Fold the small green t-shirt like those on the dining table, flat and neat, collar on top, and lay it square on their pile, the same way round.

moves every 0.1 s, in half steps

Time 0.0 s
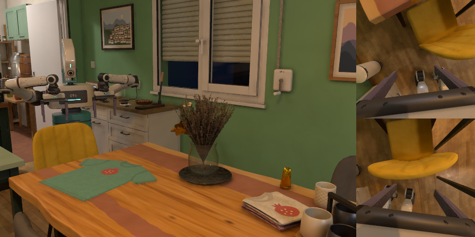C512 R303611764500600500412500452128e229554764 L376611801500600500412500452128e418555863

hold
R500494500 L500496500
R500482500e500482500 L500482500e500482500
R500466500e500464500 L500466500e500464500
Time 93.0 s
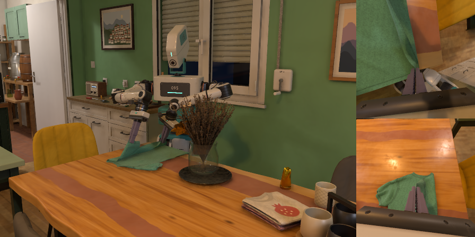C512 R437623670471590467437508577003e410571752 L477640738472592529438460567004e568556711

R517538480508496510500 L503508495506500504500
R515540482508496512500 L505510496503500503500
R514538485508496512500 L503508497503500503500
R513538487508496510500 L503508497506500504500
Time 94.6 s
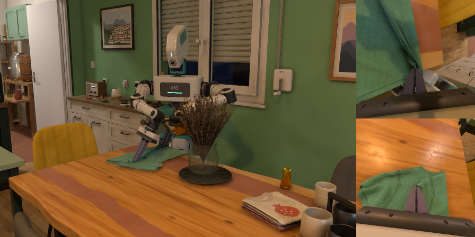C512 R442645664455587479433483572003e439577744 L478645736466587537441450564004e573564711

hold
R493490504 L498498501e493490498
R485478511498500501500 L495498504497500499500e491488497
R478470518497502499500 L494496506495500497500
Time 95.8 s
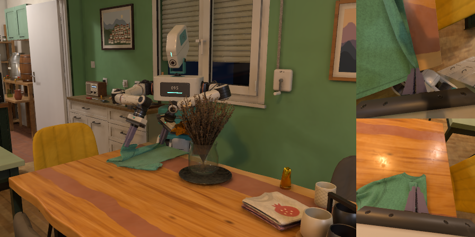C512 R427627675461588472436496577003e407571753 L475642740472591530438459567004e565558710

R472476524494504494500 L494494508497502497500
R475482521494502496500 L494496506497502497500
R480486515495502497500 L495496504
R493496504500502500500 L499500503500500500500
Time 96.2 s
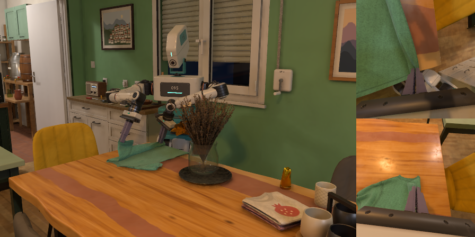C512 R421623680464588468438503578003e398571759 L473641741474592528438462569004e561556710

R506504492505502503500 L502502499503500501500
R511510484508500506500 L503504497505500503500
R513514483509500508500 L503504497506500504500
R515518482509502510500 L503504497506500506500
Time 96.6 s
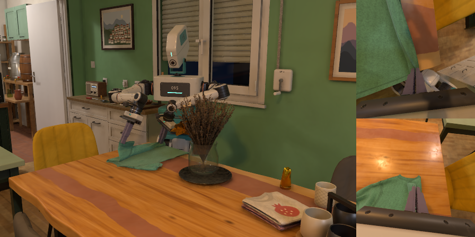C512 R423625677461588474438496579003e404570755 L474642741472591531439459568004e563558710

R515520480509502510500 L505504496506500506500
R515522480511500509500 L503506497506500506500
R513526483511500509500 L503506497506500506500
R514528485511502509500 L503506497506500506500
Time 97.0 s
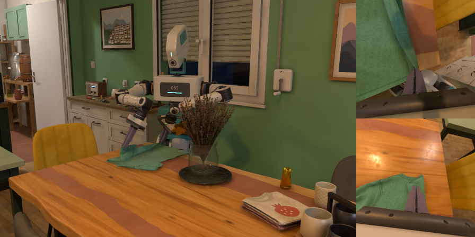C512 R426630673454587482440485578003e417571749 L474643740468588535441452566004e568562710

R514530485511502509500 L503506497508500504500
R512534486511500509500 L503504497508500504500
R511536488509500510500 L503504497506500506500
R510534491509500508500 L505504496506500506500
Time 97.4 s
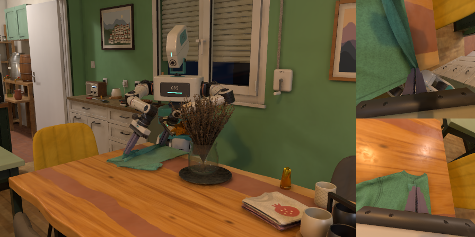C512 R429637670448585490442474577003e432573745 L475644739464585539444447563004e572566711

R508532491508500506500 L503504497506500504500
R506528492506502506500 L501504497503500503500
R503520497504502505500 L501504497503500503500
R500508500 L502502499
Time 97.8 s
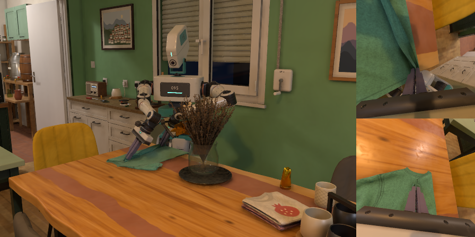C512 R431643669445583496444467576003e449576744 L476644738461582542445443561004e574568711

hold
R497502499500500500500
hold
R500500500
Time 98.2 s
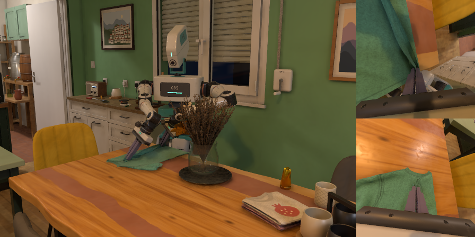C512 R431644669445583495444467576003e450576744 L476645738461582542445442561004e574568711

hold
hold
hold
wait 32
R499490503497500497500 L501498502499500498500
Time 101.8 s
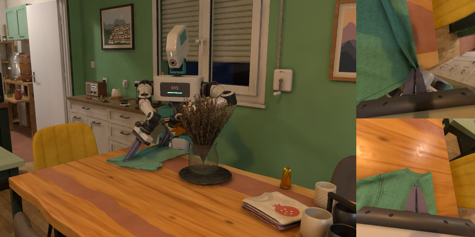C512 R431644669445583495444467576003e450576744 L476645738461582542445443561004e574568711

R497478505494500494500 L499496503497500497500
R494470508491500490500 L497494503494500496500
R495466510490500489500 L497492505494500494500
R494462513487500487500 L497492505493500492500e480472496
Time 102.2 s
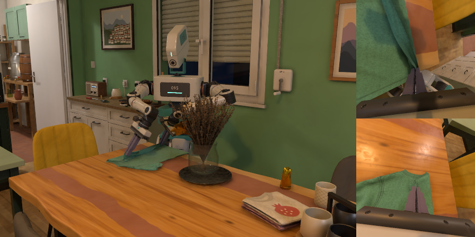C512 R430638671450586489442476578003e431573745 L475643739464585539443447563004e572565711

R492460515487500485500 L496494506491500492500
R490462520486502483500 L494492506491500492500
R487462523486502483500 L494492508493500492500
R482460527486504483500e426500537 L494492508491500492500
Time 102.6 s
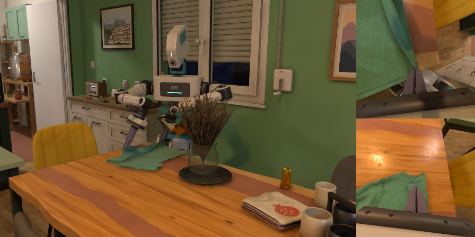C512 R427629675460589480441492580003e412570751 L474642741470589534440454566004e566560710

R475460532486506482500 L492492509491500492500
R468462536486506482500 L492492509491500492500
R466464538486506482500 L490492509491500490500
R465474541486508482500 L490494509491500490500
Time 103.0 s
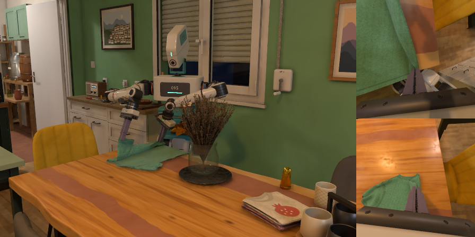C512 R421620683472591470444510582003e395570762 L472640743475593527437463569004e559554711

R463484542485508480500 L490496509489500491500
R466494543484506478500 L490500509489500493500
R466502543485506480500 L491502511491500492500
R466508543485508480500 L493504511491500490500
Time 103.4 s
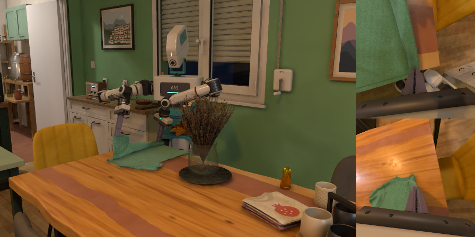C512 R413618692485590460452528583003e381573779 L470640745482596520435473571004e551550712

R464514543482508478500 L490504509491500490500
R466518543482506478500 L490504509491500492500e458480514
R469518540485506480500 L492506507491500492500
R471520535485506480500 L494506506491500492500
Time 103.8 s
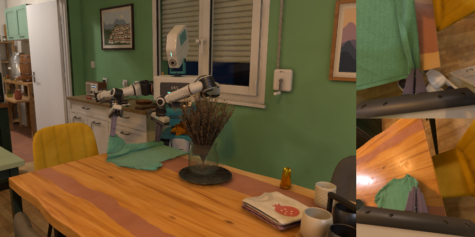C512 R405621701496586449462546581003e371576800 L468641747488598513434482573004e542546715

R475524532485506480500 L494506506492500494500
R477524526486506483500 L494508508492500494500
R482528523487504485500 L494508508493500492500
R483532520489504485500 L496508506494500494500
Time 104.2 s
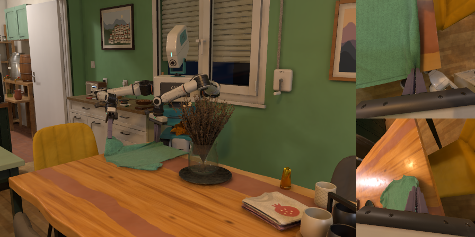C512 R400626707504581441472558577003e368574818 L467642748493599508433489573004e534544717

R485534520489504485500 L496508506494500494500
R489532516489504487500 L497508503494500494500
R490532514490504489500 L497508503494500496500
R491532511492504490500 L497508503495500497500
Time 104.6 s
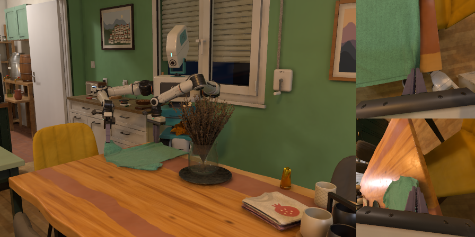C512 R397633711511575434481566572003e368572827 L466644749498600503433496574004e529544720

R492528509493504492500 L497508503495500497500
R494518506496502495500 L499506503497500497500
R497508503
R500502500500500500500 L500500500
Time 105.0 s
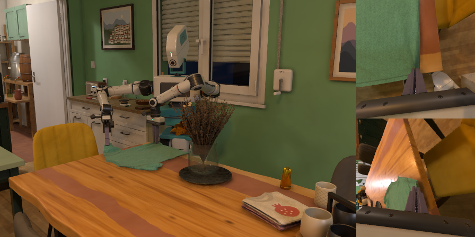C512 R396638713514571431486570570003e368571829 L466645750500600500433500574004e526544721

hold
hold
hold
R506498494501500502500 L499498498501500502500
R511494490504498505500
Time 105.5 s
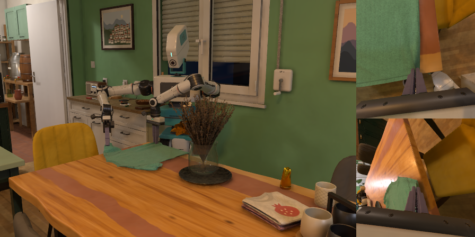C512 R396638712513572431485570570003e368572829 L466645750500600500432499574004e527544721

R513490487507496508500 L502496499503500503500
R514490485508496510500 L502496499
R515490482508498510500 L501496497503500503500
R518490484508496510500 L501496497505500503500
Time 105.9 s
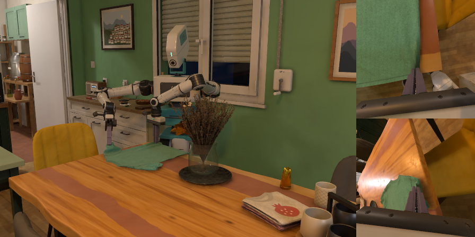C512 R400636709510576436479565573003e368575823 L466644749497600502432496574004e529544720

R520490483508496512500 L501496497506502504500
R519490481511496513500 L501496497504502505500
R520492479511494513500 L503496497504500505500
R520494477511494513500 L503498497506500504500
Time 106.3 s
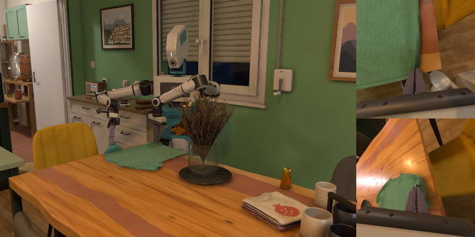C512 R403634705505581441471558576003e369579812 L466643749494600505433492574004e533545718

R522494476511496513500 L503498497506500504500
R522494476511496515500 L503496497506500504500
R524496475511494515500 L505496496506500504500
R524498475511494515500 L505498496506500504500
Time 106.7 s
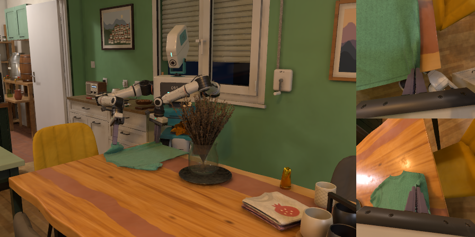C512 R409633699497586449461546580003e373581798 L467643748490599510434486574004e538546716

R523498474511494515500 L504498494506500504500
R523496474511494515500 L504498494506500504500
R524496471511494515500 L506498494506500506500
R523498474512494517500 L506498494506500506500
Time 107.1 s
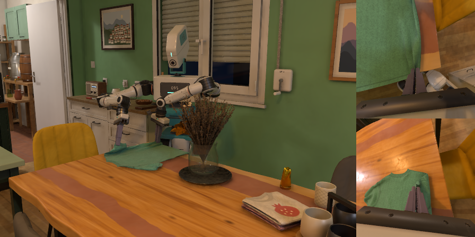C512 R414632693489589457452534581003e379581784 L468642747486598515434480573004e543548714

R523500474514494517500 L506498492508500506500
R523502474514494517500 L506498492509500508500
R523504474512494517500 L508500491509500508500
R524506475512494517500 L508502491509500510500
